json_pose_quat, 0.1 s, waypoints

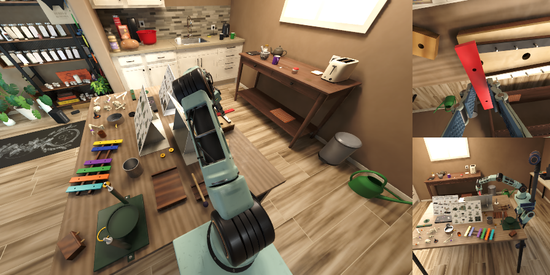R 644 -304 962, 1 -47 -88, 99 11 -5, 27. Base. Camera -6 101 1493, 64 -29 -71, -42 -91 0
{"arm": {"position": [0.644, -0.304, 0.962], "rotation": [0.163, 0.642, 0.727, -0.180], "gripper": 0.027}, "base": [0.000, 0.000, 0.000]}

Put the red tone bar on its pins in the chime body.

{"arm": {"position": [0.645, -0.307, 0.918], "rotation": [0.185, 0.673, 0.691, -0.189], "gripper": 0.000}}
